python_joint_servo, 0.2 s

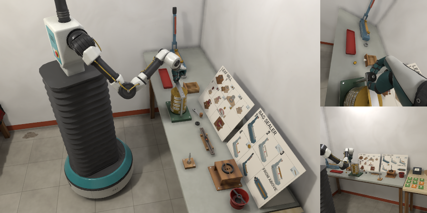R joints 24 32 99 47 -87 -21, 519 -348 219, 0 -2 -100, 87 49 -1, 29, tips 15 25 124, 24 68 125, 7 69 125, -10 40 66, -22 39 59. Torso joints 429. Base. Camera -393 -1488 1215, 43 63 -65, 82 -57 0
arm.servo_j([0.411, 0.552, 1.729, 0.826, -1.519, -0.368])
arm.gripper.move(0.029)
arm.move_thumb(0.015, 0.025, 0.124)
arm.move_index(0.024, 0.068, 0.125)
arm.move_middle(0.007, 0.069, 0.125)
arm.move_ring(-0.010, 0.040, 0.066)
arm.move_little(-0.022, 0.039, 0.059)
torso.move(0.429)
base.move(0.000, 0.000, 0.000)

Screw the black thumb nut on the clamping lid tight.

arm.servo_j([0.539, 0.575, 1.542, 1.071, -1.656, -0.801])
arm.gripper.move(0.021)
arm.move_thumb(0.015, 0.029, 0.124)
arm.move_index(0.024, 0.063, 0.125)
arm.move_middle(0.007, 0.064, 0.125)
arm.move_little(-0.021, 0.039, 0.059)
